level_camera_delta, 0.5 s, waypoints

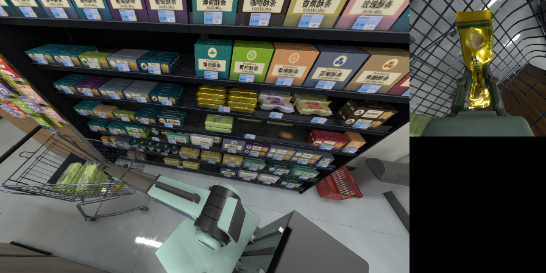R -672 1109 493, 24 97 -3, 68 -19 -71, 24. Base. Camera 1651, 0 74 67, 100 0 0

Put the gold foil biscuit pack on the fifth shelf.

R500370500500500500499 B500500500
